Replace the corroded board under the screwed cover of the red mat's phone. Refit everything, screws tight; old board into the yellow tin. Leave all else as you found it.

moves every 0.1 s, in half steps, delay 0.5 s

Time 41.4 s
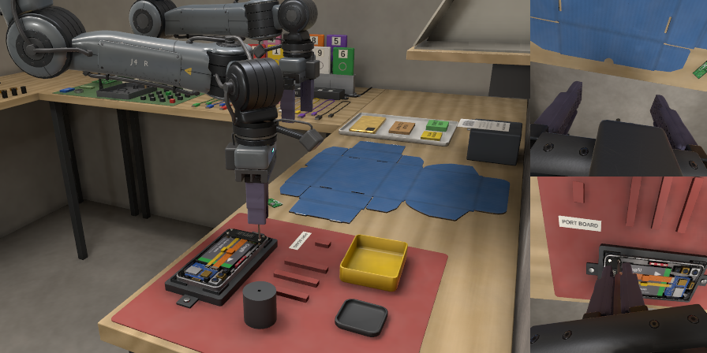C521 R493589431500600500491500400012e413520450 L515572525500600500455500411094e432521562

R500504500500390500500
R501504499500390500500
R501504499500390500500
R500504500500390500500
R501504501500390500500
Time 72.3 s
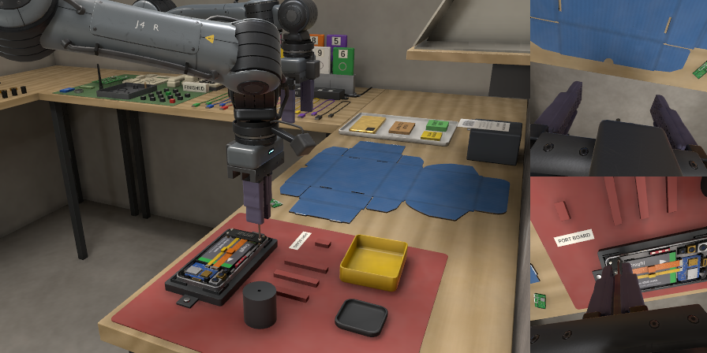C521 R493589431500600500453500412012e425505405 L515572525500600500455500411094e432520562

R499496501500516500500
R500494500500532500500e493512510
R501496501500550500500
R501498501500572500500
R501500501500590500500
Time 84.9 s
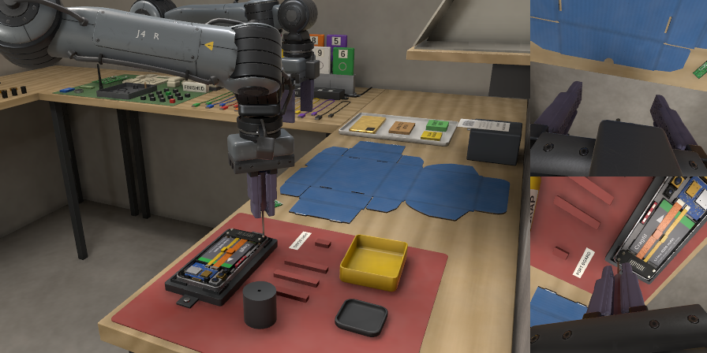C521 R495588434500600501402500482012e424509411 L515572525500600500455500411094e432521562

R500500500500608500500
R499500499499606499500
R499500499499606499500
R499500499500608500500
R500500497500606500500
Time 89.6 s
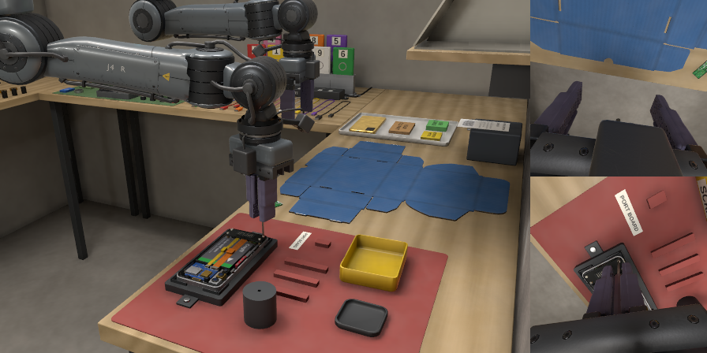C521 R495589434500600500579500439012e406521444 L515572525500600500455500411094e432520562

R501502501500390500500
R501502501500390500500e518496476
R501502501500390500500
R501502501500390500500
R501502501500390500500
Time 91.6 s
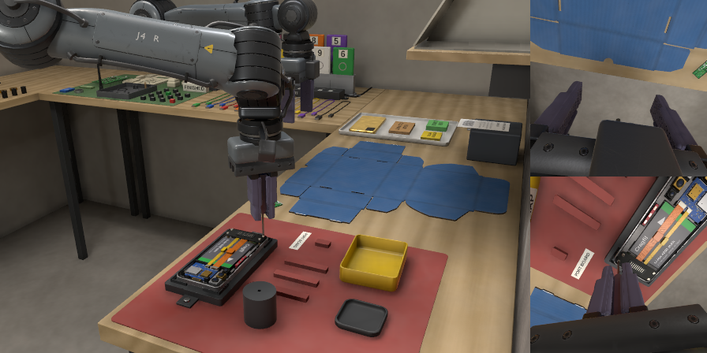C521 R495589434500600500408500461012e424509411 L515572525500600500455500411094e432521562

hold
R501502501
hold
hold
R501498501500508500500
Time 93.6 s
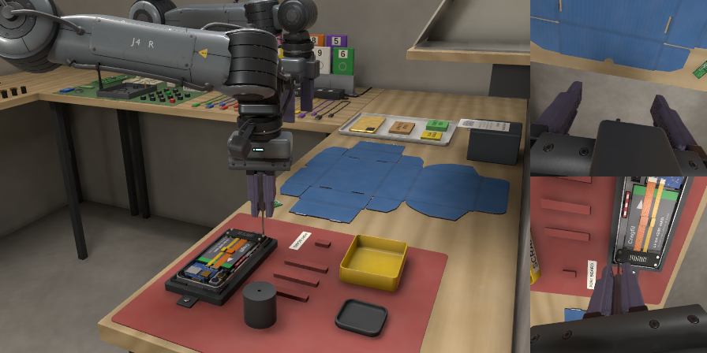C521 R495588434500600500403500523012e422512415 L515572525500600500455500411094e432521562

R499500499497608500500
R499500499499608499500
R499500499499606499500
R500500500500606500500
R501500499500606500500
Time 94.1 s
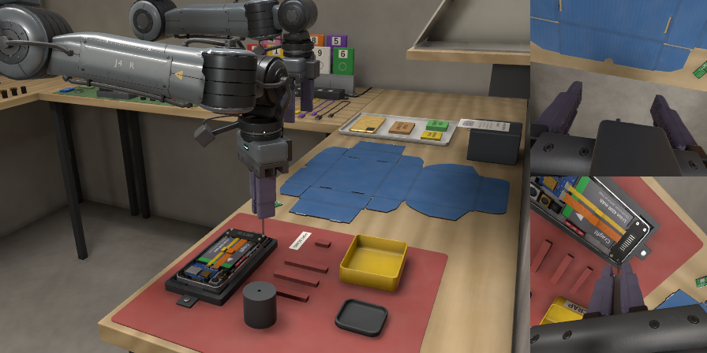C521 R495588434500600501471499596012e416518429 L515572525500600500455500411094e432521562

R499500499499606499500
R499498499499606499500
R497500500499606499500
R500500500499606499500
R500500500500608500500
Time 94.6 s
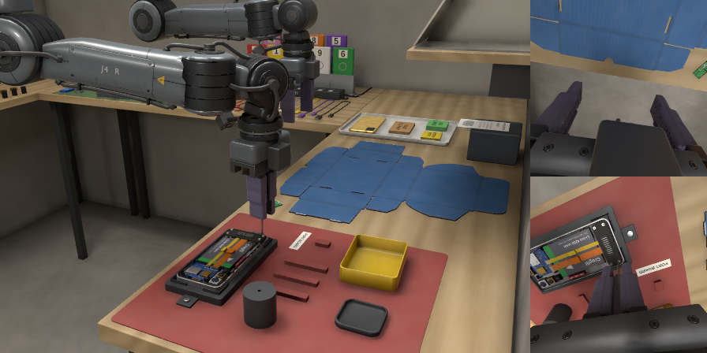C521 R495588434499600500568500573012e409521439 L515572525500600500455500411094e432521562

R500500500500608500500
R499500501500606500500
R497500500500606500500
R499500501499606501500
R500500500499606501500e508498503
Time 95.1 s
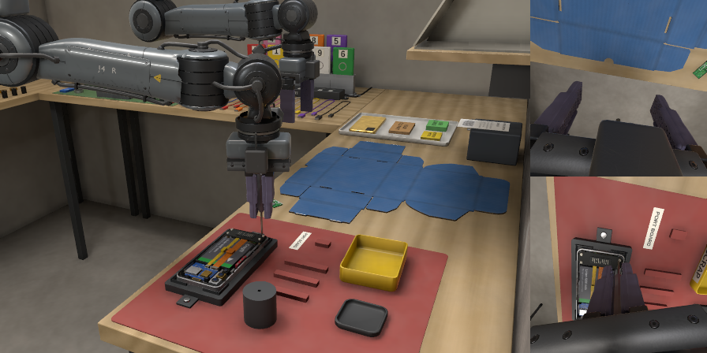C521 R494588434500600500598500479012e405522443 L515572525500600500455500411094e432521562

R500500500499604499500
R499500499499588499500
R500500503500564500500e521496513
R501498501500534500500
hold
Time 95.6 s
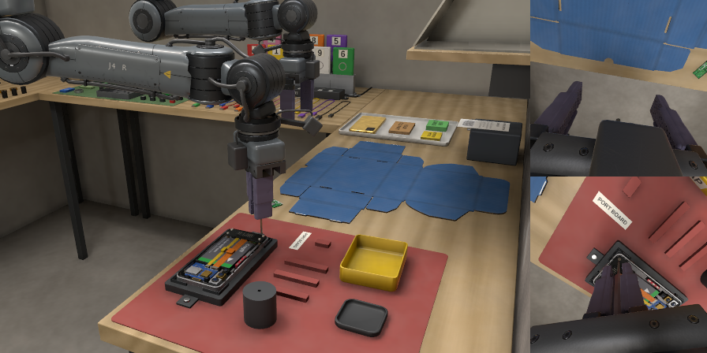C521 R494588434500600500531500405012e406521446 L515572525500600500455500411094e432521562

hold
hold
hold
hold
hold
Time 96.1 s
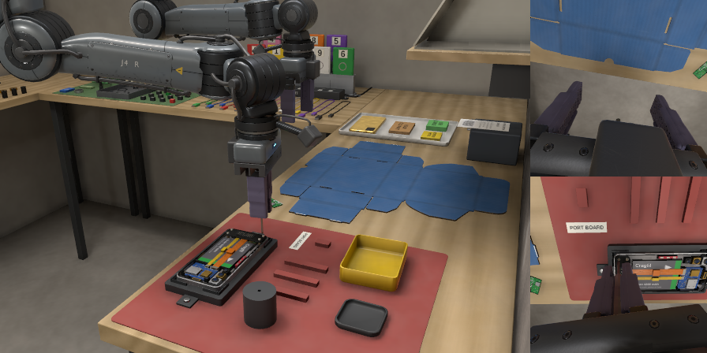C521 R494588434501600500471500404012e409521449 L515572525500600500455500411094e432521562

R503502500
R506504500
R504506499
R501506499
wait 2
R499504499
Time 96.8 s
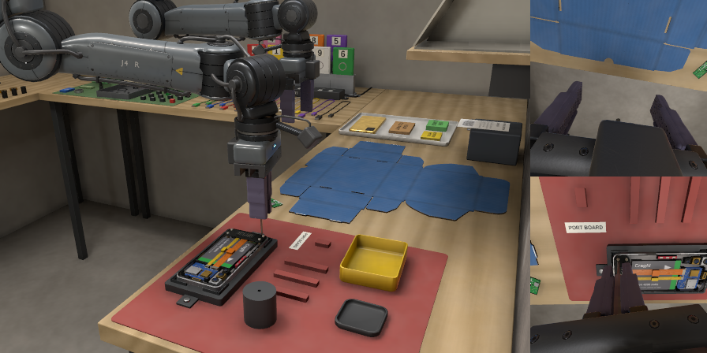C521 R494588434501600500472500404012e409521449 L515572525500600500455500411094e432521562

R497502500
hold
hold
R499504499
R499506499500500503500
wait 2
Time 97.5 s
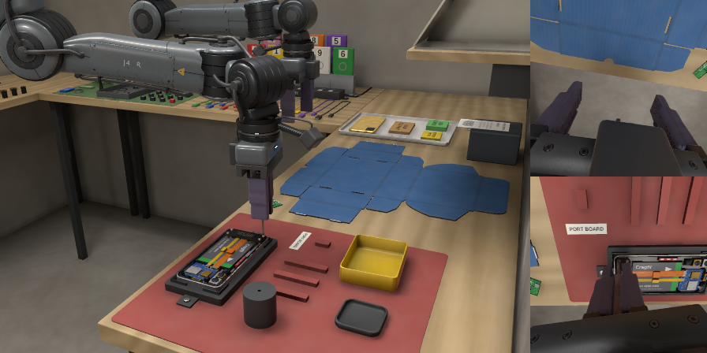C521 R495589434501600500472500404012e410521449 L515572525500600500455500411094e432521562

hold
R497504500
R497502500
hold
hold
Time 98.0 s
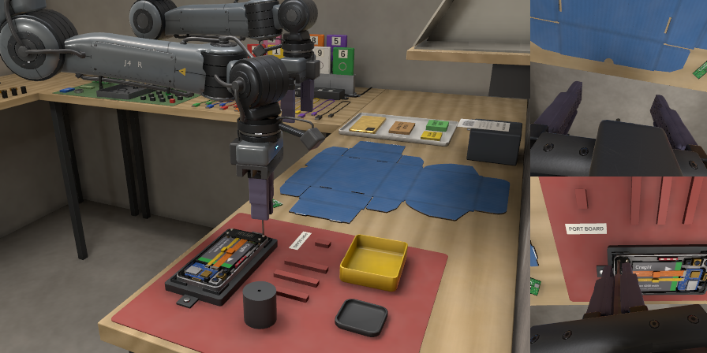C521 R495589434500600500472500404012e410521449 L515572525500600500455500411094e432521562

hold
R501500499
hold
R501498501
hold
R499500501
R500502500
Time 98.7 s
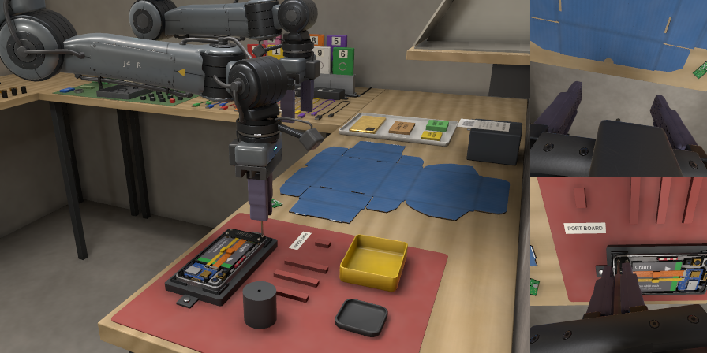C521 R494589434500600500472500404012e410521449 L515572525500600500455500411094e432521562

R500504500
hold
hold
R500504500500474500500
R501504499501446499500
R501504499501420499500
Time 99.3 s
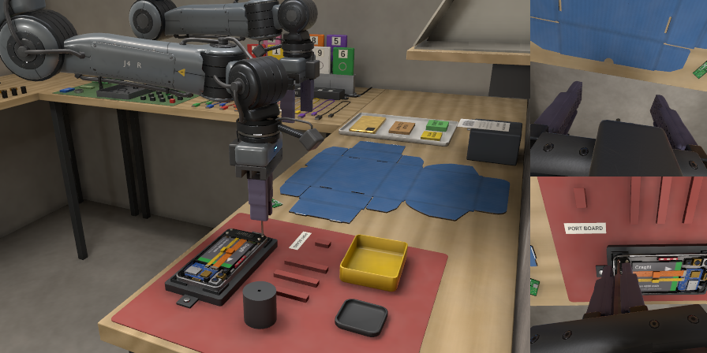C521 R494589434500600500472500404012e410521449 L515572525500600500455500411094e432521562

R501504499499400499500
R501504499499392499500
R501504499500390500500
R501504499500388500500
R500504500501388499500
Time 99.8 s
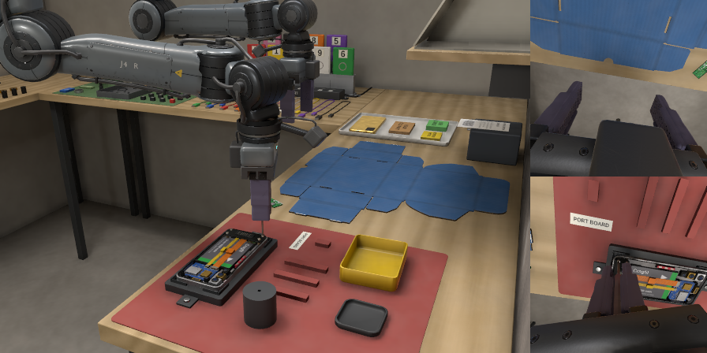C521 R494589434500600501499501400012e409521448 L515572525500600500455500411094e432521562

R500504500501390499500
R501504501499390499500
R501504501499388499500
R501504501500390500500
R501504501500390500500e513496479
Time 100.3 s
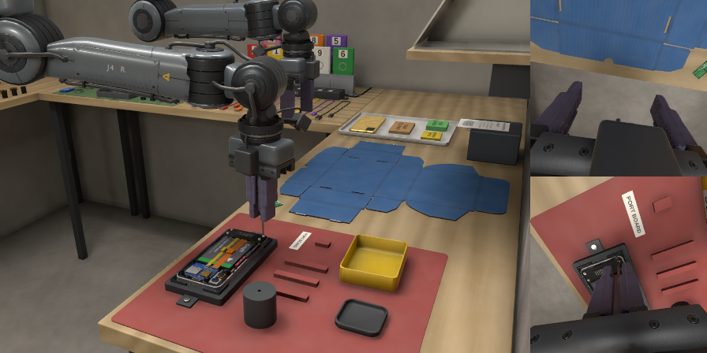C521 R495589434499600500585501448012e406521445 L515572525500600500455500411094e432521562

R501504501500390500500
R501504501500390500500
R501504501500390500500
R501504501500388500500
R501504501501388499500
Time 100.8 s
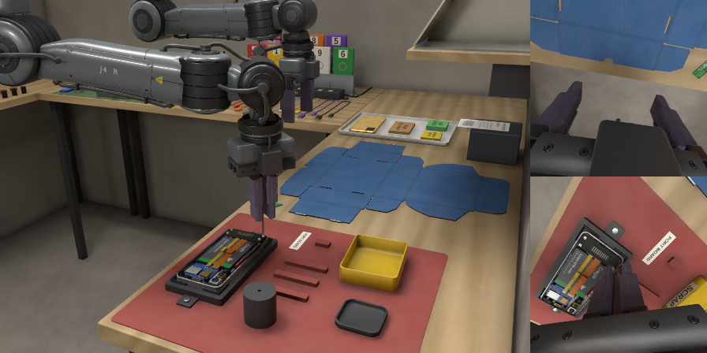C521 R495589434500600500588500547012e406521441 L515572525500600500455500411094e432521562

R501504501501390499500e528488457
R500504503500390500500
R500504503500390500500
R500504503500390497500
R500504503500390497500
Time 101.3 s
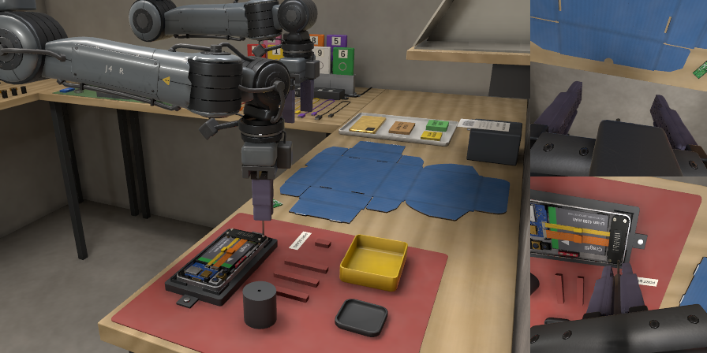C521 R495589434500600500502500600012e411520435 L515572525500600500455500411094e432521562

R500504503501388499500
R500504500500388500500
R500504500501390499500
R500504500501390499500
R500504500500390497500
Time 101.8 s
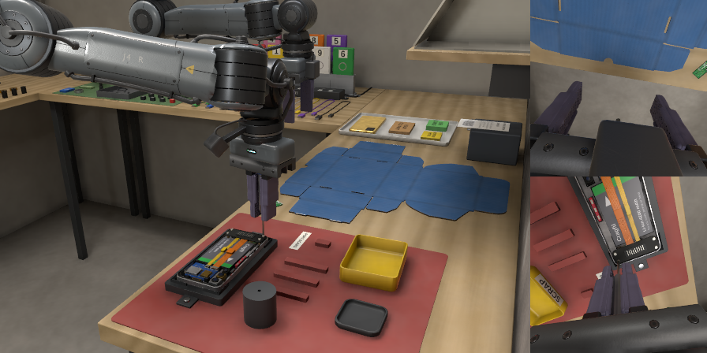C521 R495589434500600500415500552012e419516424 L515572525500600500455500411094e432521562

R500504500500390497500e513478470
R500504500499392499500
R500504500499410499500
R500504500501434499500
R501504501501464499500
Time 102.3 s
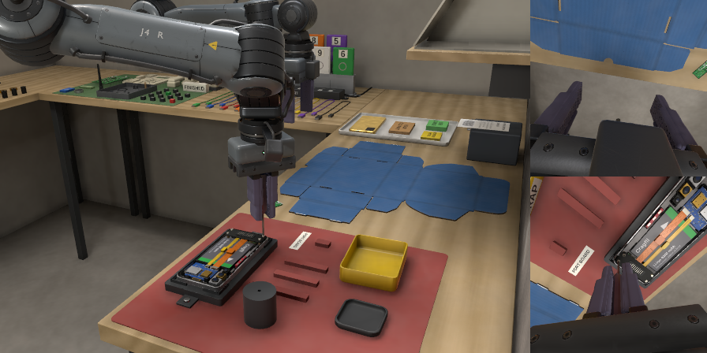C521 R495589434499600500412500452012e425508410 L515572525500600500455500411094e432521562

R501504501
hold
hold
R501500501500506500500
R501496501500516500500
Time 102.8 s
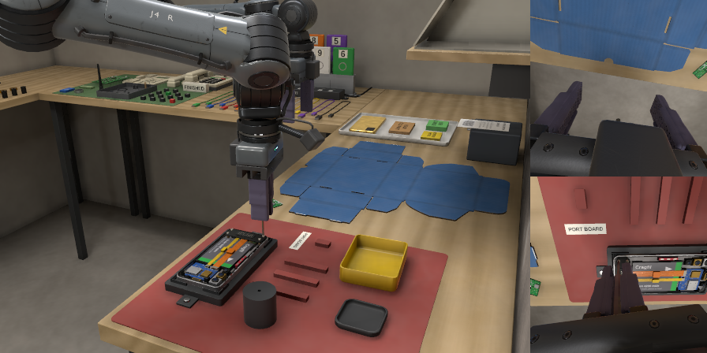C521 R494589434500600500471500404012e429503404 L515572525500600500455500411094e432521562

R501494501501534499500
R501494501500554497500
R500498500500578500500
R500500503500598500500e485526530
R500502500499606501500
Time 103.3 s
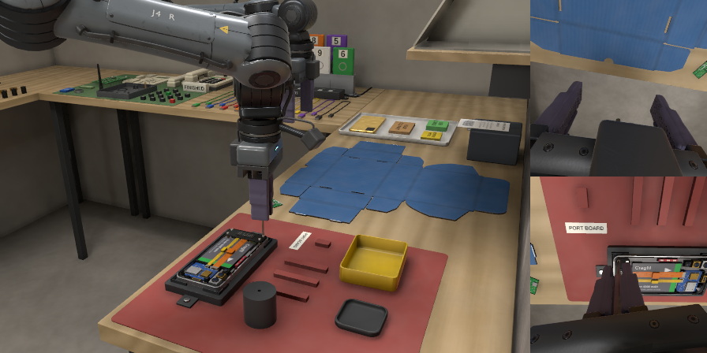C521 R494589434499600500472500404012e429502404 L515572525500600500455500411094e432521562

R499502499499606501500
R501500499500608500500
R501500501500608500500e479524541
R500500500500608500500
R500502500499608499500
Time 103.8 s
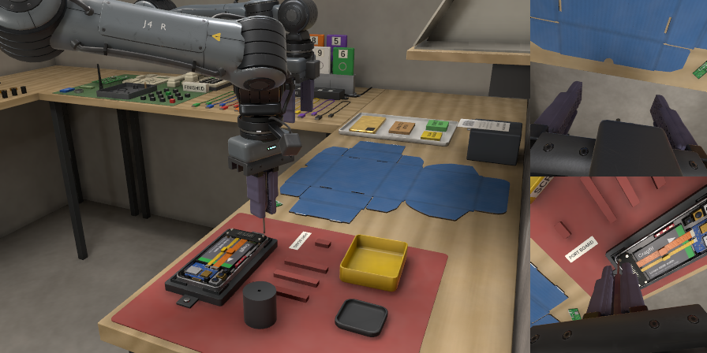C521 R495588434500600500417500444012e426506408 L515572525500600500455500411094e432521562

R501500499497606500500
R500500500500606500500
R500500500500608500500
R499500499500606500500
R501500499499606499500
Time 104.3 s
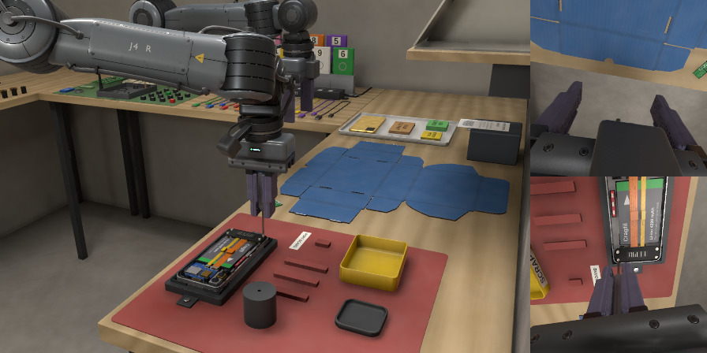C521 R495588434500600501410500544012e421513418 L515572525500600500455500411094e432520562

R501500499499606499500
R499500499500608500500
R499498499500606500500
R499498499497606500500
R500500500497606500500
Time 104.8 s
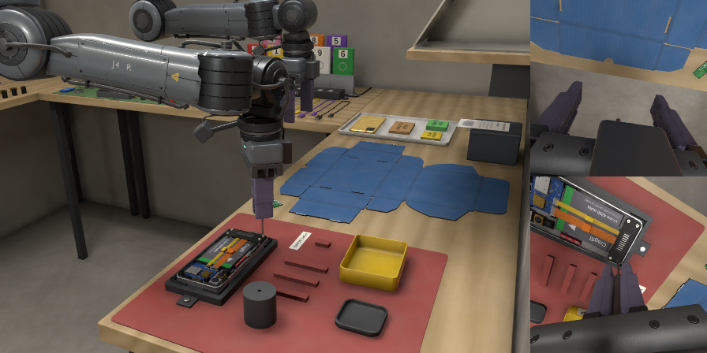C521 R495588434500600501492499600012e415518431 L515572525500600500455500411094e432520562

R500500500499606499500
R499500501499606499500
R499500499499606499500
R499500499500608500500
R499500501500608500500
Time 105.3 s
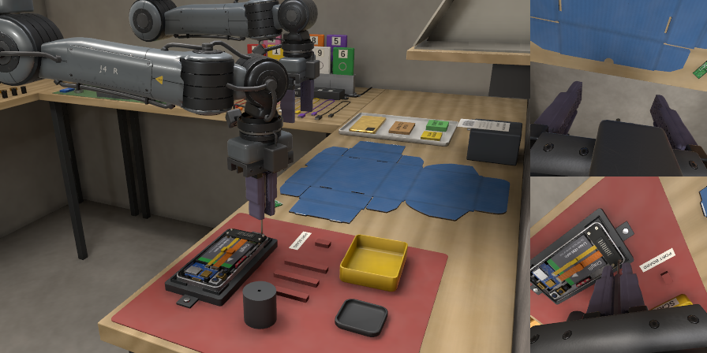C521 R494588434499600500582500557012e408521439 L515572525500600500455500411094e432520562

R499500501499606499500
R500500500499606499500
R500500500500608500500
R501500501500608500500e507500504
R499500501499604501500
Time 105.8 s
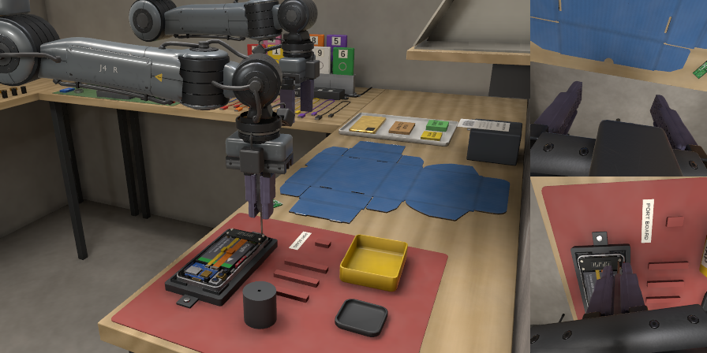C521 R494588434500600500591500458012e405521443 L515572525500600500455500411094e432520562

R499500499499586501500
R501500501500564500500e523496517
R500500500500534500500
hold
hold
